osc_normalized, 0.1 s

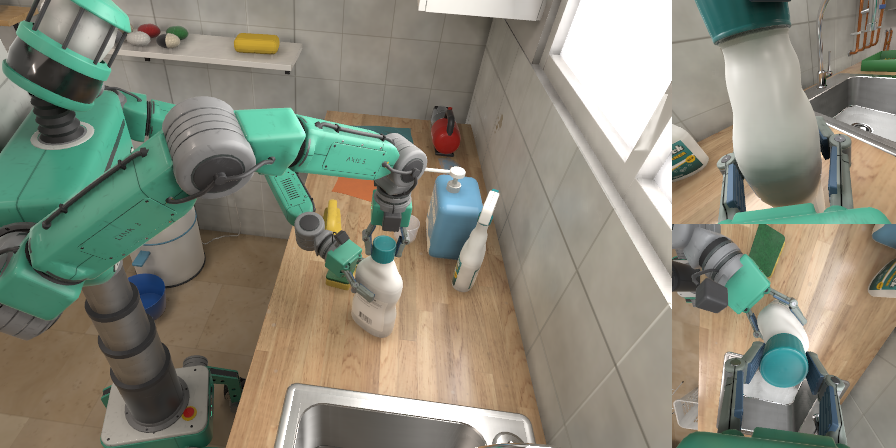R 625 -159 249, -1 0 -100, 97 -23 -1, 48. L 628 -163 137, 62 -77 -14, -78 -62 0, 64. Base. Camera 381 -772 875, 17 74 -66, 98 -18 5

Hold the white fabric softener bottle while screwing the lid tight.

[0.000, 0.000, 0.000, -0.003, -0.005, -0.002, -0.37, 0.000, 0.000, 0.000, 0.000, 0.000, 0.000, -0.71, 0.000, 0.000, 0.000]
